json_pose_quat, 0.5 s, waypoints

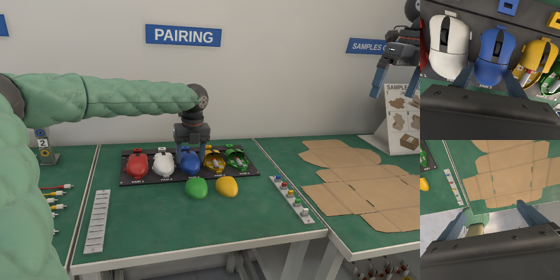R 644 -439 332, 0 0 -100, 0 -100 0, 110. L 866 44 39, 0 1 -100, -3 -100 -1, 65. Base. Camera 123 217 494, 85 -27 -45, -26 -96 8
{"right": {"position": [0.644, -0.439, 0.332], "rotation": [0.001, -1.000, 0.000, 0.001], "gripper": 0.110}, "left": {"position": [0.866, 0.044, 0.039], "rotation": [0.003, -1.000, 0.015, 0.002], "gripper": 0.065}, "base": [0.000, 0.000, 0.000]}

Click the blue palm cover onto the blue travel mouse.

{"right": {"position": [0.643, -0.439, 0.332], "rotation": [0.000, -1.000, 0.000, 0.000]}, "left": {"position": [0.866, 0.044, 0.024], "rotation": [0.002, -1.000, 0.015, 0.002], "gripper": 0.054}}
